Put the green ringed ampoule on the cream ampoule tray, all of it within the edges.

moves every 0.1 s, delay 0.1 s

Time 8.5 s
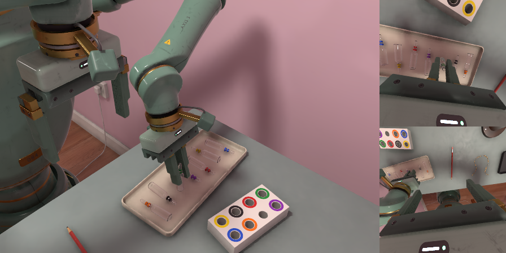C539 R470579340500600500438500421110e410531299 L501635369520597484438500422015e516547436

hold
L500499501500500500527
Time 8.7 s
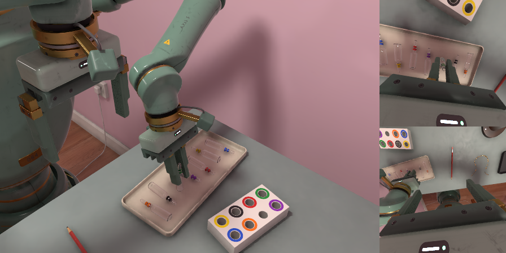C539 R470579340500600500438500421110e410531299 L500635369520597484438500422015e516547436

hold
L499500500
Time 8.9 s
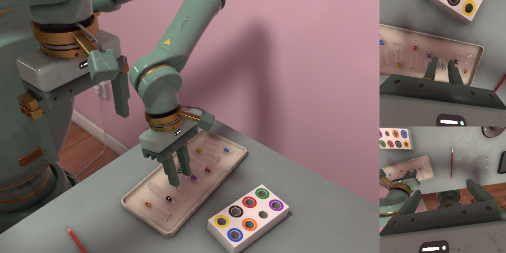C539 R470579340500600500438500421110e410531299 L501635369520597484438500422042e516547436

hold
L500499500
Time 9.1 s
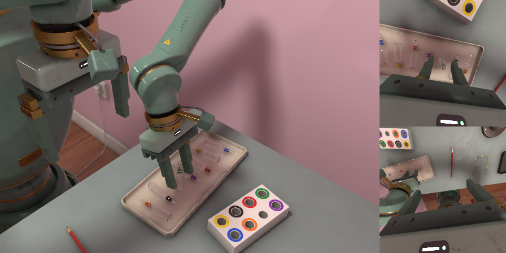C539 R470579340500600500438500421110e410531299 L500635369520597484438500422042e516547436

L500491500
L499481501
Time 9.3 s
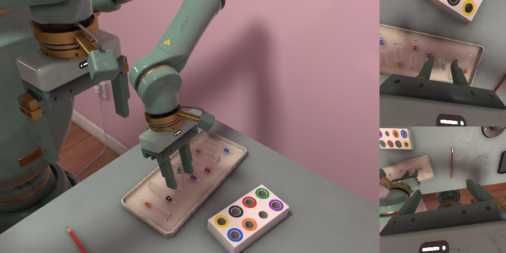C539 R470579340500600500438500421110e410531299 L501634369520597484438500422042e515546436

L499470501
L500463501e494479512
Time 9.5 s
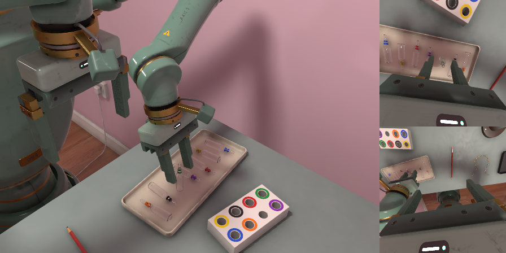C539 R470579340500600500438500421110e410531299 L500628369520597483438500422042e514542438

L506463508e495484520
L514468518e496488531
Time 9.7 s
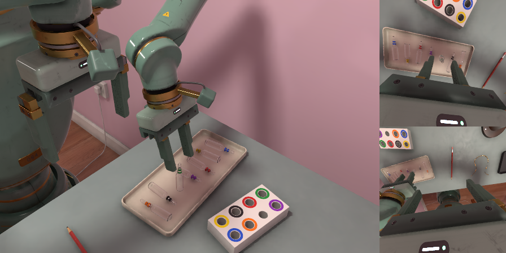C539 R470579340500600500438500421110e410530299 L501619371520597484438500422042e513538443

L521476526e497495539
L524484531e498504542
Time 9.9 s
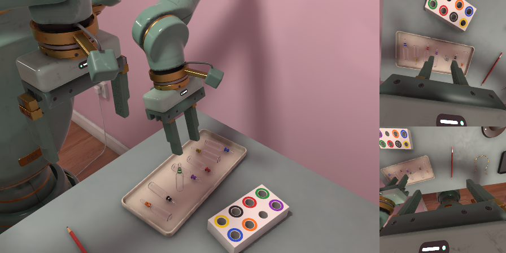C539 R470579340500600500438500421110e410531299 L507613378520597483438499422042e513537452

L522490528e498507537
L518493522e497505529
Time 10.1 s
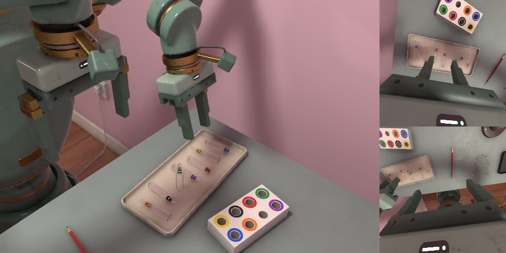C539 R470579340500600500438500421110e410530299 L511611383520597483438499422042e512538460

L510496513e498504515
L503499505
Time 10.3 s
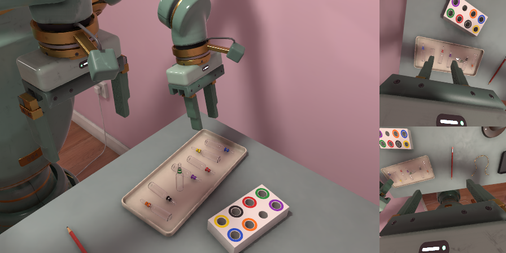C539 R470579340500600500438500421110e410531299 L513610386519597483438499422042e512539464

hold
hold
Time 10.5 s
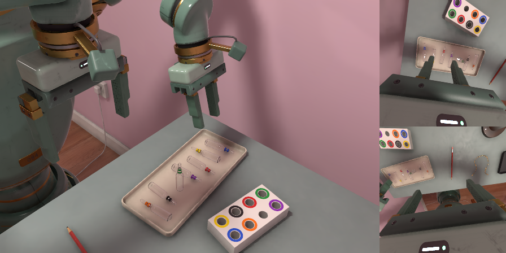C539 R470579340500600500438500421110e410531299 L514610386520597484438499422042e512539465

hold
hold
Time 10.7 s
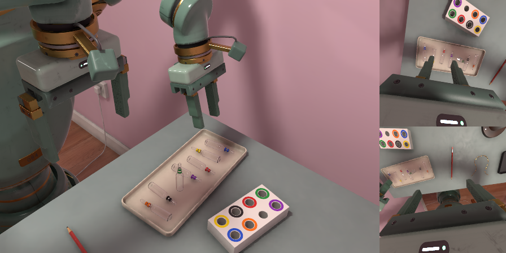C539 R470579340500600500438500421110e410531299 L514610386520597484438500422042e512539464

hold
hold
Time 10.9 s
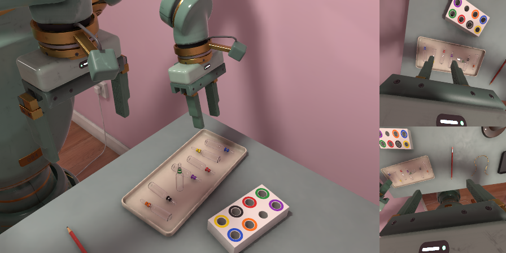C539 R470579340500600500438500421110e410531299 L514610386520597484438500422042e512539464

hold
hold
